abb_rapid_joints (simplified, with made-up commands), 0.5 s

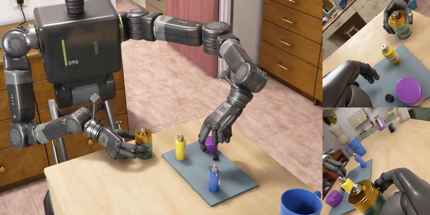R joints 27 8 -36 111 -164 45 -101, 509 94 40, 16 92 -35, 99 -17 0, 48, tips 15 12 124, 24 75 125, 7 75 126, -10 43 56, -21 42 51. L joints 101 42 -94 51 128 -77 -75, 623 292 69, 0 0 -100, -18 98 0, 64, tips 15 -7 124, 24 -86 126, 6 -87 125, -10 -41 66, -22 -39 60. Torso joints 178. Camera 1627 -186 841, -83 26 -50, 32 95 -4
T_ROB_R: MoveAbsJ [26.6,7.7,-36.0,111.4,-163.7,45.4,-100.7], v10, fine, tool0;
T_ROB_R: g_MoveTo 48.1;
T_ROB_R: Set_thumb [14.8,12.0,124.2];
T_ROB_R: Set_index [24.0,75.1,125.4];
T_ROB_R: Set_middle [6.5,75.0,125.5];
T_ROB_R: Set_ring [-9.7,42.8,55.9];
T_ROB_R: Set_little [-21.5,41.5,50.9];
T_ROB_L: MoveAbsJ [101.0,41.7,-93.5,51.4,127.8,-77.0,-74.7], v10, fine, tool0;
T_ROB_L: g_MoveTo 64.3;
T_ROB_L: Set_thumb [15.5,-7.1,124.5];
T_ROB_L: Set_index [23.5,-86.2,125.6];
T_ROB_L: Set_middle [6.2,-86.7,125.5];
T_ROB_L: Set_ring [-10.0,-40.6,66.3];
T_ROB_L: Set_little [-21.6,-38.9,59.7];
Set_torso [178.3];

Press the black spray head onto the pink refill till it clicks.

T_ROB_R: MoveAbsJ [26.6,7.7,-36.0,111.4,-163.7,45.3,-100.7], v10, fine, tool0;
T_ROB_R: g_MoveTo 32.8;
T_ROB_R: Set_thumb [15.5,26.1,122.5];
T_ROB_R: Set_index [23.3,67.1,124.3];
T_ROB_R: Set_middle [6.4,67.2,123.4];
T_ROB_R: Set_ring [-9.9,43.0,55.7];
T_ROB_R: Set_little [-21.2,41.0,51.3];
T_ROB_L: MoveAbsJ [97.7,41.8,-92.8,51.5,127.2,-74.7,-76.3], v60, fine, tool0;
T_ROB_L: g_MoveTo 43.0;
T_ROB_L: Set_thumb [15.5,-19.5,124.5];
T_ROB_L: Set_index [23.5,-74.7,125.6];
T_ROB_L: Set_middle [6.2,-74.0,125.5];
T_ROB_L: Set_ring [-10.0,-40.7,66.3];
T_ROB_L: Set_little [-21.4,-38.9,59.7];
